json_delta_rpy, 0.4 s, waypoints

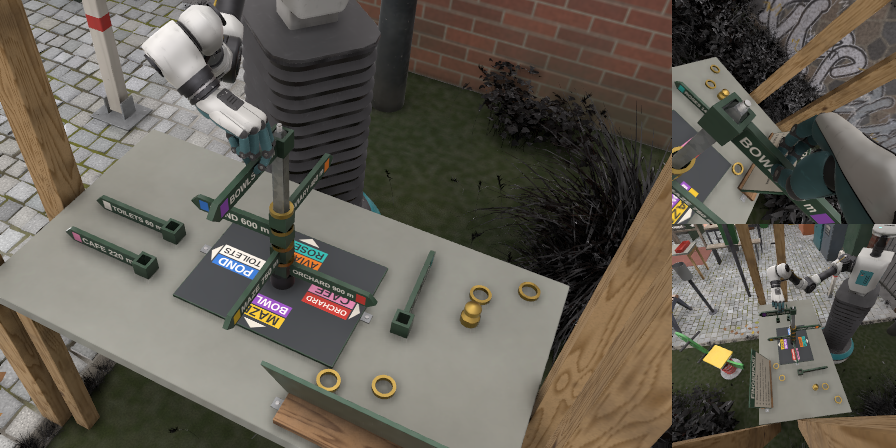R 639 -379 431, 23 0 -97, 64 75 15, 5, tips 19 44 122, 22 65 124, 4 63 128, -10 40 66, -21 39 59. Base. Camera 1457 -612 1187, -61 30 -73, 40 92 4

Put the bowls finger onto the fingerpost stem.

{"arm": {"position": {"x": -1.0, "y": 2.6, "z": -14.0}, "rotation": {"roll": -0.5, "pitch": 0.0, "yaw": 0.5}, "grip": 0.00, "thumb": {"thumb_x": 2.7, "thumb_y": 26.2, "thumb_z": -14.5}, "index": {"index_x": -1.3, "index_y": -15.4, "index_z": -5.5}, "middle": {"middle_x": 0.6, "middle_y": -11.0, "middle_z": -4.5}, "ring": {"ring_x": -0.1, "ring_y": 0.7, "ring_z": -0.2}, "little": {"little_x": 0.3, "little_y": 0.1, "little_z": -0.9}}, "base": {"forward": -0.2, "left": 0.0, "turn_left": 0.0}}
